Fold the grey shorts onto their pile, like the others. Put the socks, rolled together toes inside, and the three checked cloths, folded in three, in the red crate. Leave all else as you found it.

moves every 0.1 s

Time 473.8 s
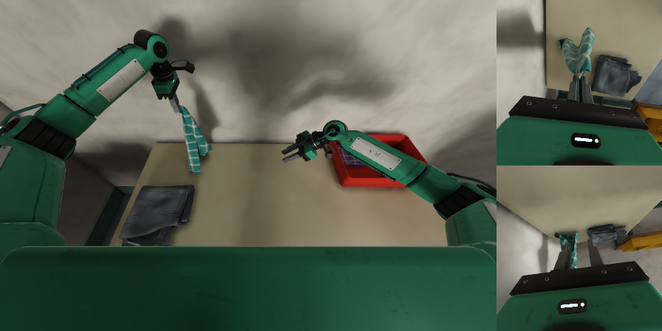C555 R539645362429570505493500400032e635603286 L433607392500600500499500400003e379575318 E500554

R502497494500500504500 L530472489500500499500e509478510
R502497495501500503500 L530472487e508477508
R502497495500501503500 L528474486500500498500e508476508
R502498494500501503500 L527476485e506475506
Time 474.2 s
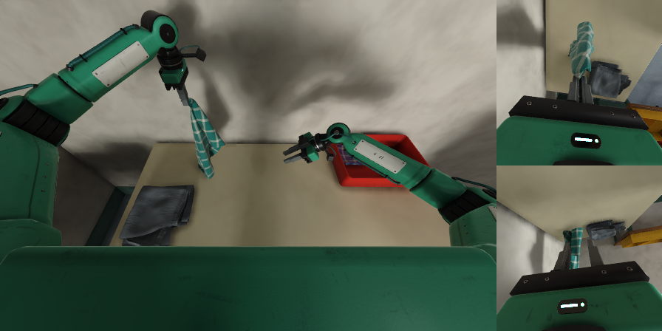C555 R539644360425566506492500400032e636603283 L445596387502600500499500400003e381565321 E500554

R502497494500500503500 L525477484e507477506
R502496494500500503500 L523477483e508483505
R502496495501500503500 L521479481500500499500e504480502
R502498493500500504500 L518482478e503481501
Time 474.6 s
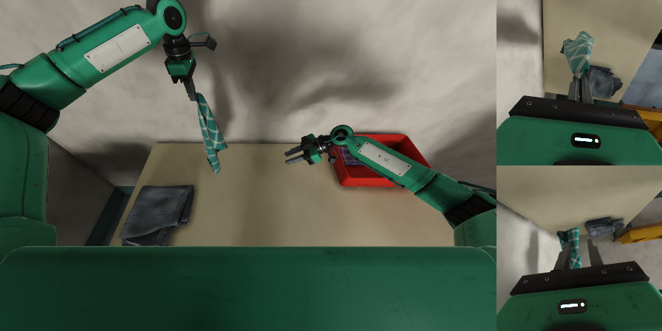C555 R540643358422563506492500400032e638603280 L455587379502600501499501400003e383556323 E500554

R502495493500500504500 L516481474e500487499
R502496493500500504500 L516483470499500499500e501492500
R503496494501500504500 L515484467e496485496
R503497493501500504500 L513485464499499499500e494482494
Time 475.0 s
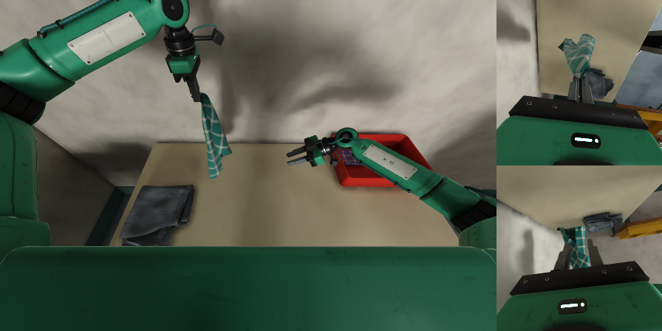C555 R542642356419558507492500400032e640604276 L462580367503600500499500400003e382549322 E500554

R502497493500500504500 L511486465e495488495
R502496494500500503500 L509489468500500499500e497495497
R501497496500500502500 L506493477e497499498
R500498497 L502496486e499498499
